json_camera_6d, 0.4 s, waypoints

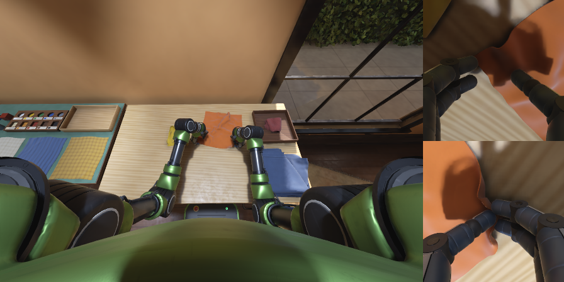R 157 18 905, 0 47 88, 63 69 -36, 0, tips 0 -6 142, 12 6 144, -12 7 145. L -72 -8 898, 0 47 88, 79 -54 28, 35, tips 0 28 146, 12 -25 147, -12 -25 147. Base. Head 0 62. Camera 1625, 0 -47 -88
{"right": {"position": [0.157, 0.018, 0.905], "rotation": [0.780, -0.554, 0.292, 0.626, 0.689, -0.364], "gripper": 0.000, "thumb": [0.000, -0.006, 0.142], "index": [0.012, 0.006, 0.144], "middle": [-0.012, 0.007, 0.145]}, "left": {"position": [-0.072, -0.008, 0.898], "rotation": [-0.614, -0.698, 0.369, 0.789, -0.544, 0.285], "gripper": 0.035, "thumb": [0.000, 0.028, 0.146], "index": [0.012, -0.025, 0.147], "middle": [-0.012, -0.025, 0.147]}, "base": [0.000, 0.000, 0.000], "head": [-0.002, 1.082]}

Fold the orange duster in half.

{"right": {"position": [0.157, 0.017, 0.904], "rotation": [0.780, -0.554, 0.292, 0.626, 0.689, -0.364], "gripper": 0.000, "thumb": [0.000, 0.003, 0.138], "index": [0.012, -0.001, 0.141], "middle": [-0.012, -0.001, 0.141]}, "left": {"position": [-0.074, -0.009, 0.889], "rotation": [-0.614, -0.697, 0.371, 0.789, -0.538, 0.296], "gripper": 0.056, "thumb": [0.000, 0.038, 0.146], "index": [0.012, -0.036, 0.147], "middle": [-0.012, -0.037, 0.147]}, "base": [0.000, 0.000, 0.000], "head": [-0.001, 1.082]}
